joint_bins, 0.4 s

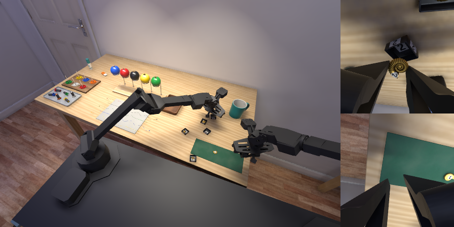R joints 55 11 111 -6 51 35, 296 -156 82, 13 5 -99, -41 91 -1, 18. L joints 46 54 50 -11 45 21, 551 8 42, 46 -27 -84, 51 86 0, 21. Camera -132 29 707, 64 25 -73, 36 -93 0

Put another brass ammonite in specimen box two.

128 128 128 128 128 128 69 128 132 128 128 124 128 71
